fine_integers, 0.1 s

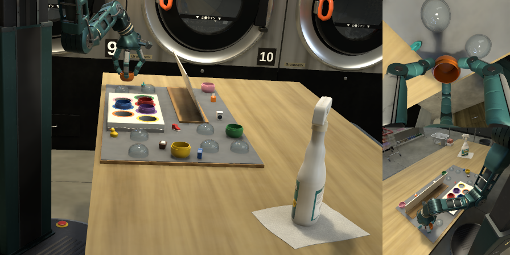R 64 394 74, 0 0 -100, -54 -84 0, 48, tips 0 -31 152, 27 16 152, -29 17 152. Base. Camera 1205 -1396 560, -41 86 -31, 89 45 8
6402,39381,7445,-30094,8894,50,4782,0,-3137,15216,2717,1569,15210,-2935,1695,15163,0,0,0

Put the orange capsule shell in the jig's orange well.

8653,36760,8736,-29403,11266,-49,3298,0,-2321,14976,1732,1035,14904,-1963,1168,14840,4,0,6
